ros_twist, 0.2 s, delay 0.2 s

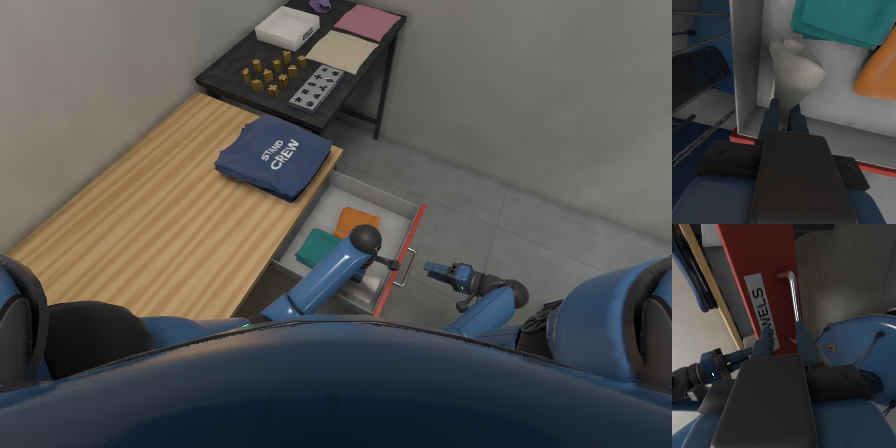R 342 -304 755, 46 70 -55, -26 -49 -83, 34. L 317 -64 784, -10 2 -100, 89 -45 -10, 16. Base. Head 0 63. Camera 94 0 1567, 45 0 -89, 0 -100 0

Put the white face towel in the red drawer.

right_twist: {linear: {x: 0.000, y: 0.000, z: 0.000}, angular: {x: 0.00, y: 0.00, z: 0.00}}
right_gripper: {position: 0.034}
left_twist: {linear: {x: 0.053, y: -0.027, z: -0.044}, angular: {x: 0.07, y: 0.23, z: -0.02}}
left_gripper: {position: 0.010}
cmd_vel: {linear: {x: 0.000, y: 0.000}, angular: {z: 0.00}}
head: {pan: 0.00, tilt: 0.00}
